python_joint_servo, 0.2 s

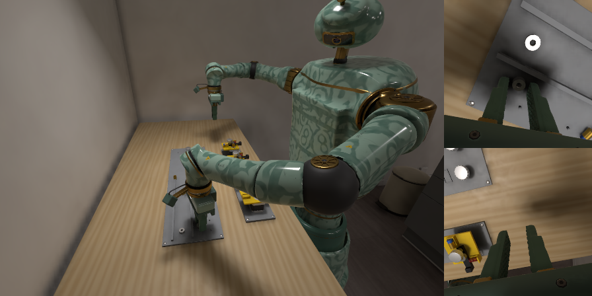R joints 106 75 -94 114 -124 112 3, 430 -374 147, 0 0 -100, 1 -100 0, 22. L joints 91 33 -97 84 111 -92 -85, 548 179 14, 0 0 -100, 26 -97 0, 24. Torso joints 282. Base. Camera 567 620 495, -16 -87 -47, -99 17 1
right.servo_j([1.855, 1.304, -1.637, 1.997, -2.162, 1.955, 0.048])
right.gripper.move(0.022)
left.servo_j([1.588, 0.569, -1.700, 1.469, 1.946, -1.610, -1.481])
left.gripper.move(0.024)
torso.move(0.282)
base.move(0.000, 0.000, 0.000)

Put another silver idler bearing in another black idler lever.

left.servo_j([1.589, 0.567, -1.700, 1.467, 1.948, -1.611, -1.478])
left.gripper.move(0.007)
